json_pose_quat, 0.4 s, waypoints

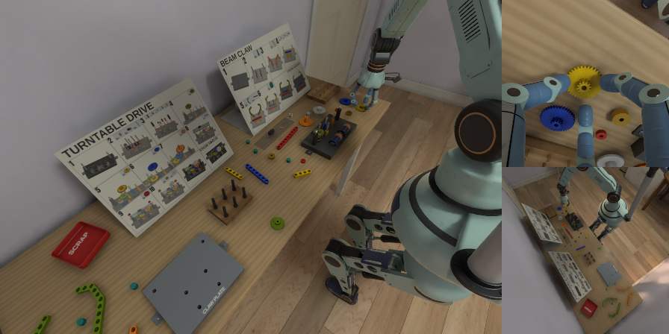R 312 -360 749, 1 0 -100, 5 100 0, 36, tips 0 -26 147, 22 13 147, -23 13 147. Base. Camera 95 562 1355, 46 -46 -76, -76 -65 -6
{"arm": {"position": [0.312, -0.360, 0.749], "rotation": [0.003, 0.024, 1.000, -0.001], "gripper": 0.036, "thumb": [0.000, -0.026, 0.147], "index": [0.022, 0.013, 0.147], "middle": [-0.023, 0.013, 0.147]}, "base": [0.000, 0.000, 0.000]}

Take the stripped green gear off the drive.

{"arm": {"position": [0.314, -0.348, 0.823], "rotation": [0.004, -0.033, 0.999, -0.001], "index": [0.023, 0.014, 0.147], "middle": [-0.022, 0.013, 0.147]}}
